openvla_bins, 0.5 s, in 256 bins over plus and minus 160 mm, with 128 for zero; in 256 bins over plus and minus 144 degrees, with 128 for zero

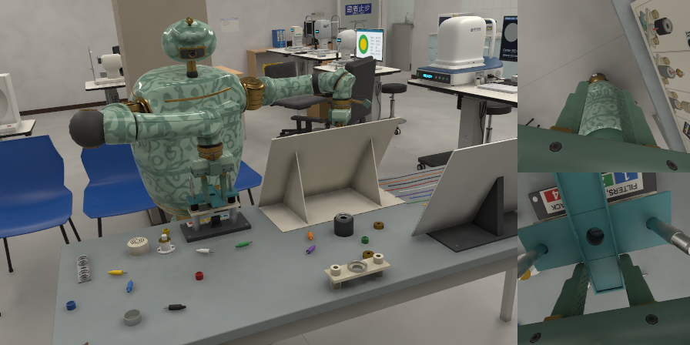R -120 67 1263, 7 94 35, 94 -18 29, 37. L 290 -107 1596, 6 94 34, -34 34 -88, 35. Base. Camera 603, -7 -94 -34

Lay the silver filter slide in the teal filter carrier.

127 121 125 128 128 128 115 128 128 128 128 128 128 82 128 128 128
